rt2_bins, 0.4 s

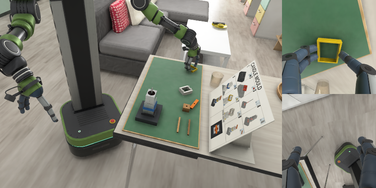R 600 -288 950, 13 -1 -99, -75 -66 -9, 126, tips 0 -75 146, 12 74 147, -12 74 147. L 360 640 792, 13 4 -99, -24 97 1, 45, tips 0 30 145, 12 -32 146, -12 -32 146. Base. Camera 1228 -200 1518, -67 36 -65, 43 90 6

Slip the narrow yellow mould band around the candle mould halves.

0 128 128 128 128 128 128 0 128 128 128 128 128 128 128 128 128 128 128 139 128 128 128 193 128 128 128 128 128 128 128 128 128 128 128 128
